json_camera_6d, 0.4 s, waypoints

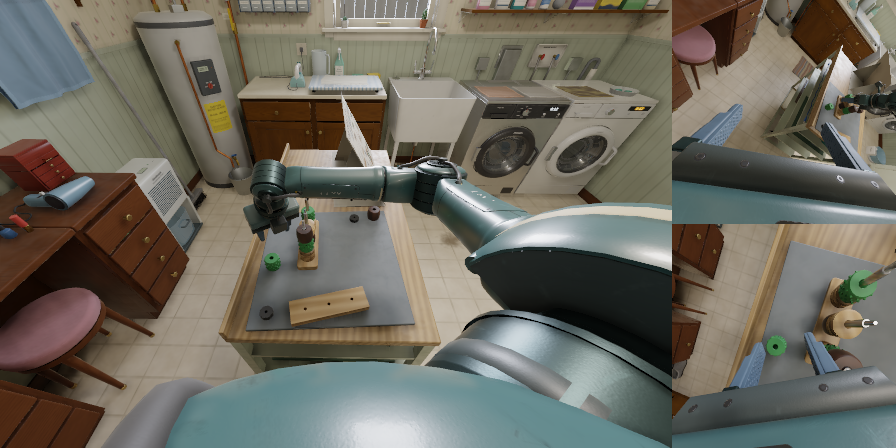R -159 18 614, -19 46 87, 85 -37 38, 56. L -523 182 136, 0 -7 100, 89 -46 -3, 110. Base. Head -32 44. Camera 572, 0 -72 -70
{"right": {"position": [-0.159, 0.018, 0.614], "rotation": [-0.490, -0.810, 0.321, 0.851, -0.366, 0.376], "gripper": 0.056}, "left": {"position": [-0.523, 0.182, 0.136], "rotation": [-0.457, -0.887, -0.068, 0.890, -0.456, -0.031], "gripper": 0.110}, "base": [0.000, 0.000, 0.000], "head": [-0.566, 0.771]}

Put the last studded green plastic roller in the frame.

{"right": {"position": [-0.175, 0.072, 0.622], "rotation": [-0.266, -0.893, 0.362, 0.957, -0.201, 0.208], "gripper": 0.060}, "left": {"position": [-0.524, 0.181, 0.136], "rotation": [-0.457, -0.887, -0.068, 0.890, -0.456, -0.032], "gripper": 0.110}, "base": [0.000, 0.000, 0.000], "head": [-0.565, 0.771]}
